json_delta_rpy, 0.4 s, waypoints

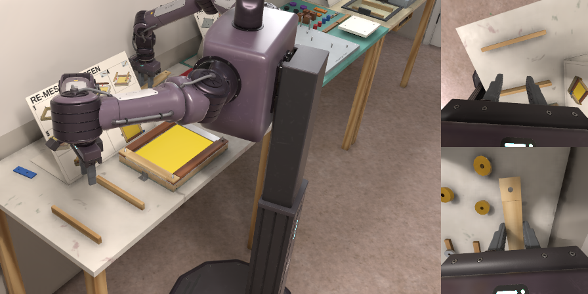R 572 -411 49, 1 0 -100, 99 -14 1, 29. L 396 253 167, 0 0 -100, 82 -57 0, 42. Base. Camera -291 1163 1131, 25 -75 -61, -93 -37 7

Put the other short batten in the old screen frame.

{"right": {"position": {"x": -63.8, "y": 16.6, "z": 40.2}, "rotation": {"roll": 0.0, "pitch": 0.2, "yaw": -20.8}, "grip": 0.00}, "left": {"position": {"x": -0.4, "y": 0.2, "z": 0.2}}}
